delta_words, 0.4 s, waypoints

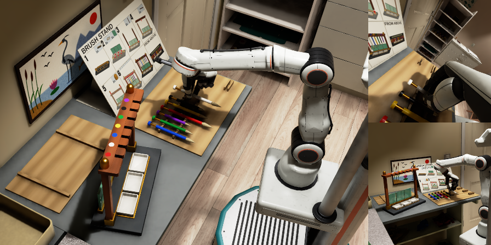R 110 1200 1294, -2 100 0, 46 1 89, 6, tips 22 51 176, 33 78 178, 10 78 177, -14 58 85, -30 58 77. Base. Camera 2159, 5 73 69, 100 -7 0

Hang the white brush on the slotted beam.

R left 17 up 47 near 68 tipaway 5 ccw 1 tipleft 11 close 6t503528489i497485494m498487493r499501495l500501497 B500500500
